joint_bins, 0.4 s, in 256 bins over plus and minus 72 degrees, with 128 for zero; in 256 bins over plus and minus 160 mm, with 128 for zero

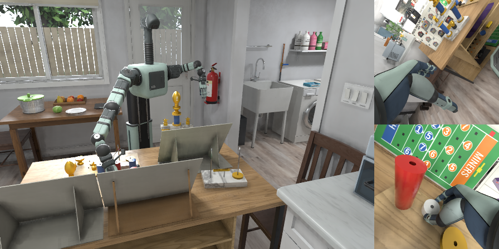R joints 57 49 12 14 -40 -13 17, 515 -585 808, 18 32 -93, 87 -50 0, 18, tips 13 18 104, 13 61 105, 5 37 55, -8 34 50. L joints 99 132 99 136 72 -27 -118, 217 400 1048, 0 1 -100, -77 64 0, 81, tips 13 10 103, 18 -89 104, 3 -90 105, -11 -90 102. Torso joints 814. Base. Camera 1429 -1131 1507, -63 70 -34, 74 67 1

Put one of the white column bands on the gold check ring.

150 120 58 147 114 167 165 12 128 128 128 128 128 128 128 129 127 128 129 127 128 128 130 128 129 127 129 255 128 128 128 128 128 128 128 128 128 128 128 128 125 128 128 128
